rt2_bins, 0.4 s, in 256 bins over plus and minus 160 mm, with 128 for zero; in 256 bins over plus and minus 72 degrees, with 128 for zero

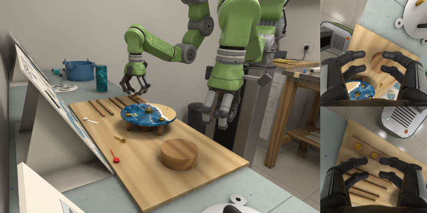R 408 -164 49, 0 0 -100, -49 87 0, 22, tips 18 -19 131, 18 19 131, -18 19 131, -18 -19 131. L 451 352 127, 0 0 -100, 91 42 0, 33, tips 18 25 131, 18 -25 131, -18 -25 130, -18 24 131. Base. Camera 851 661 340, -54 -76 -35, -83 56 6

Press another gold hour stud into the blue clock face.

0 127 128 114 128 128 128 211 128 128 128 128 128 128 128 128 128 128 128 128 128 128 128 128 128 128 188 128 128 128 128 128 128 128 128 128 128 128 128 128 128 128
